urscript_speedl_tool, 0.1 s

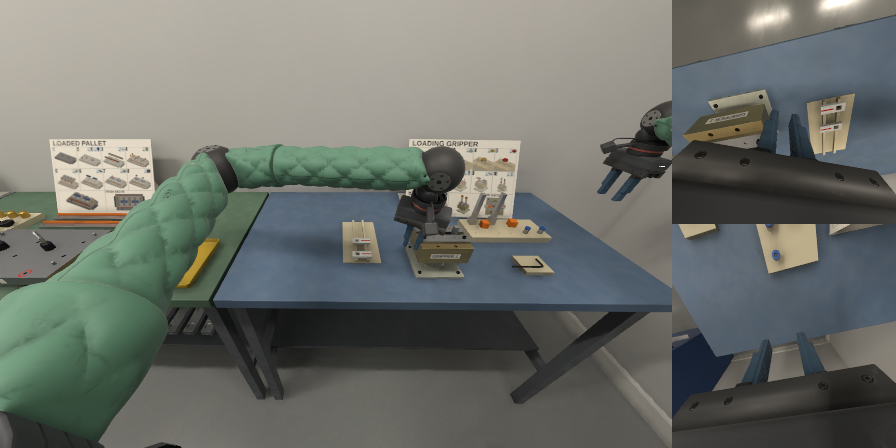R 832 326 606, 0 100 0, 1 0 100, 36. L 191 373 436, -1 99 15, -90 -8 43, 16. Base. Camera 512, 0 58 81, 100 1 0

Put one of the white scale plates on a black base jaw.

speedl(in_tool([0.000, 0.000, 0.000, 0.00, 0.00, 0.00]), a=5) # right
rq_move(172) # right
speedl(in_tool([-0.001, 0.217, 0.060, 0.09, 0.19, -0.72]), a=5) # left
rq_move(218) # left
set_base([0.000, 0.000, 0.00])
